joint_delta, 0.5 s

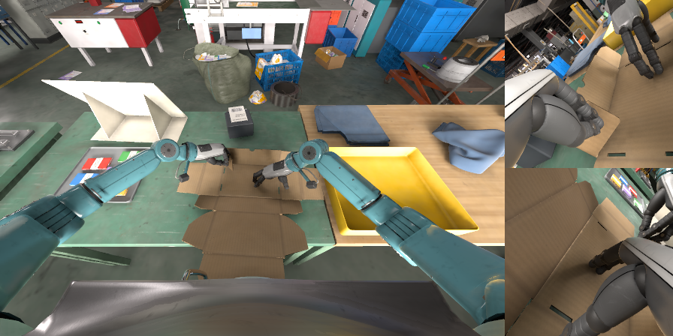R joints 38 23 -44 88 64 -71 -48, 452 -72 817, 1 0 -100, 11 99 0, 96, tips 15 -12 123, 21 106 124, 4 106 125. L joints 46 38 -57 86 88 -35 -43, 527 107 858, 17 -30 -94, -46 82 -34, 0, tips 14 -46 122, 21 -49 125, 5 -48 124. Torso joints 332. Base. Head 0 54. Camera 130 0 1378, 58 0 -81, 0 -100 0

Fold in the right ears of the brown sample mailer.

R505493489484481495511500t500500500i500500500m497498502 L520527515502542469479500t507468481i497524486m500511493 B500500500 E499500
